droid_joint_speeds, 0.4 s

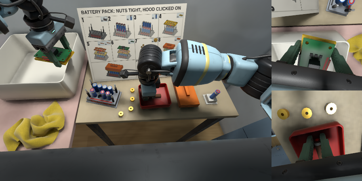R joints 99 23 -87 103 -108 90 -12, 454 -60 823, 1 -1 -100, 100 2 1, 17. L joints 124 43 -95 89 -85 89 -59, 563 255 961, 1 0 -100, -96 26 -1, 69. Torso joints 407. Base. Head -3 58. Camera 183 -3 1298, 53 -3 -84, -5 -100 0

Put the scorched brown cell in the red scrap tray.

[0.00, 0.00, 0.00, 0.00, 0.00, 0.00, 0.00, 0.71, 0.00, 0.00, 0.00, 0.00, 0.00, 0.00, 0.00, 0.45, 0.000, 0.000, 0.000, 0.000, 0.00, 0.00]
